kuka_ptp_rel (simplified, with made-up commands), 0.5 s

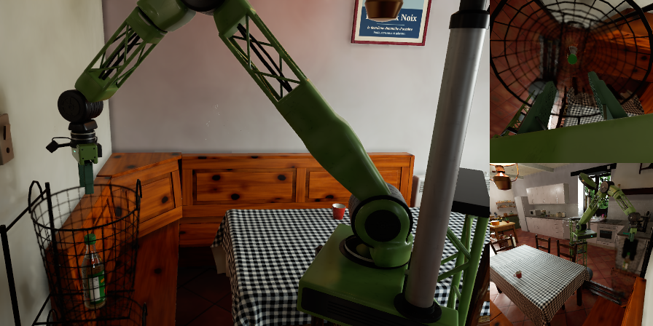R joints -17 37 99 1 43 135, 832 233 1196, 1 1 -100, 88 -48 1, 58. Torso joints 829. Base. Camera -49 956 1594, 44 -85 -28, -88 -46 3

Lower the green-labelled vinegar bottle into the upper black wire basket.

PTP_REL {A1 -0.06, A2 -1.43, A3 -1.30, A4 -0.03, A5 2.74, A6 0.11}
